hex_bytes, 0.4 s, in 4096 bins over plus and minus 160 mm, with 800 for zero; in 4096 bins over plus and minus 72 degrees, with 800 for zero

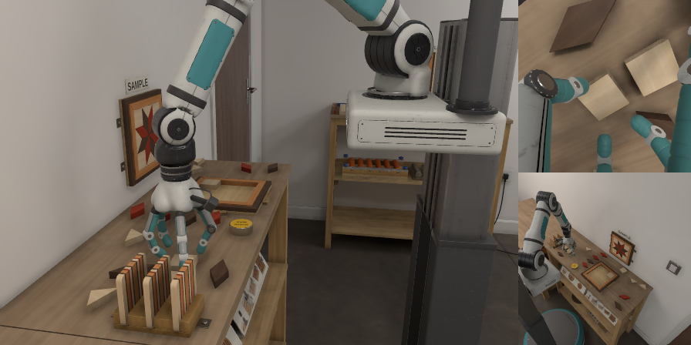R -161 418 831, 0 100 0, -100 0 9, 64, tips 0 -40 147, 113 -37 129, 23 32 147, -24 32 146, -112 -36 130. Base. Camera 465, 0 30 95, 100 0 0

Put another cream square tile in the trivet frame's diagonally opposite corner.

8008018F880080080099D800800800800800800800800800800800800812801814800800800
